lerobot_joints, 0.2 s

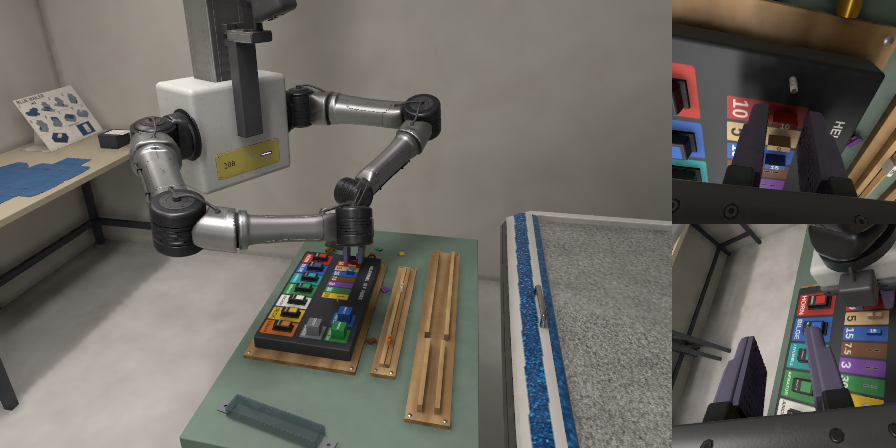R joints 81 27 -90 82 -33 95 -70, 456 -53 202, -80 41 -43, 58 70 -41, 33. L joints 92 26 -115 116 -99 68 -148, 410 72 57, 0 0 -100, 86 51 0, 26. Torso joints 361. Base. Camera 1185 -757 705, -64 63 -44, 71 70 -2
{"right_j1.pos": 81.2, "right_j2.pos": 26.6, "right_j3.pos": -89.6, "right_j4.pos": 81.7, "right_j5.pos": -33.3, "right_j6.pos": 94.7, "right_j7.pos": -70.4, "right_grip.pos": 35, "left_j1.pos": 91.7, "left_j2.pos": 25.8, "left_j3.pos": -114.6, "left_j4.pos": 116.2, "left_j5.pos": -99.3, "left_j6.pos": 68.3, "left_j7.pos": -147.7, "left_grip.pos": 27, "t1.pos": 361.1, "forward.pos": 0.0, "left.pos": 0.0, "turn_left.pos": 0.0}

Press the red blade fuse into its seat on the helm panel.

{"right_j1.pos": 81.2, "right_j2.pos": 26.6, "right_j3.pos": -89.6, "right_j4.pos": 81.7, "right_j5.pos": -33.3, "right_j6.pos": 94.7, "right_j7.pos": -70.5, "right_grip.pos": 35, "left_j1.pos": 91.7, "left_j2.pos": 25.8, "left_j3.pos": -114.6, "left_j4.pos": 116.2, "left_j5.pos": -99.3, "left_j6.pos": 68.2, "left_j7.pos": -147.7, "left_grip.pos": 30, "t1.pos": 361.0, "forward.pos": 0.0, "left.pos": 0.0, "turn_left.pos": 0.0}
